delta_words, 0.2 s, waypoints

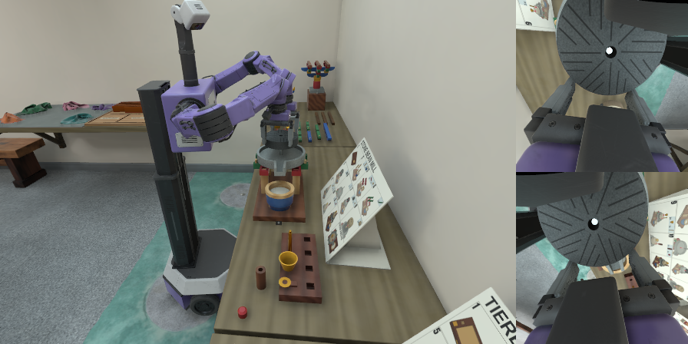R 58 404 994, 0 100 1, 96 0 -29, 94. L 97 406 1120, -2 100 -3, -96 -1 29, 94. Base. Camera 1434, -2 47 88, 100 4 0

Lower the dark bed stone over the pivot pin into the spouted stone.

R left 1 down 15 away 8 tipaway 2 cw 1 close 1 L left 7 down 14 near 12 tipnear 3 tipleft 1 close 1
